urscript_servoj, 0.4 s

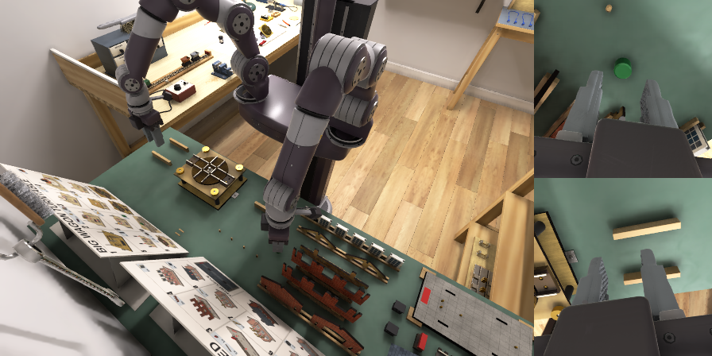R joints 26 15 28 99 1 38 -27, 395 -350 892, 0 0 -100, 1 -100 0, 35. L joints -1 22 34 94 0 30 -59, 436 185 827, -1 0 -100, -86 -51 1, 39. Torso joints 640. Base. Camera 731 349 1508, -52 -36 -77, -58 82 1
servoj([0.4521, 0.2664, 0.4883, 1.7248, 0.0096, 0.6586, -0.4667]) # right
rq_move(161) # right
servoj([-0.0091, 0.3926, 0.5913, 1.6405, -0.0020, 0.5240, -1.0269]) # left
rq_move(149) # left
set_torso([0.640])
set_base([0.000, 0.000, 0.0000])

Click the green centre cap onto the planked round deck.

servoj([0.4520, 0.2634, 0.4896, 1.7285, 0.0096, 0.6569, -0.4668]) # right
servoj([-0.0063, 0.3990, 0.5960, 1.6390, -0.0023, 0.5147, -1.0294]) # left
set_base([0.000, 0.000, 0.0002])
